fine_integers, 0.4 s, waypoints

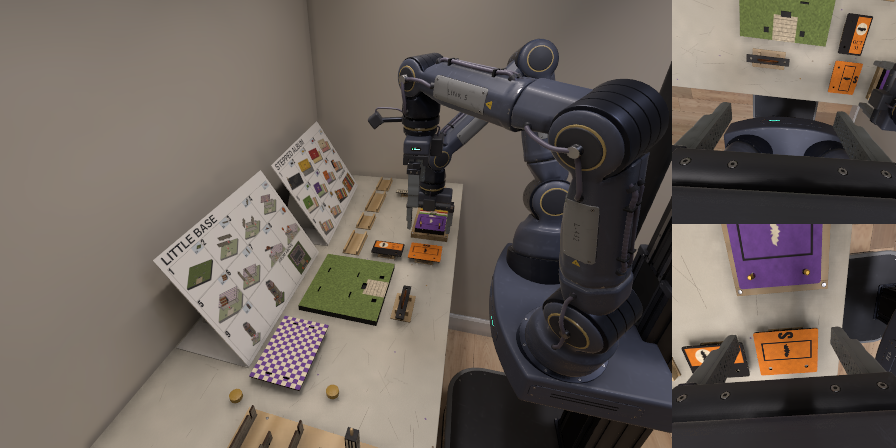R 357 -180 74, 0 0 -100, -100 2 0, 98. L 376 43 311, 0 0 -100, 0 -100 0, 110. Camera 311 746 667, 29 -80 -53, -95 -30 -7
35705,-17952,7439,-21978,22421,18,9832,37611,4270,31052,-31400,-1,33,11000

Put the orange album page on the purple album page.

35813,-11753,5963,-21968,22433,-49,9832,37617,4223,31054,-31404,2,27,11000
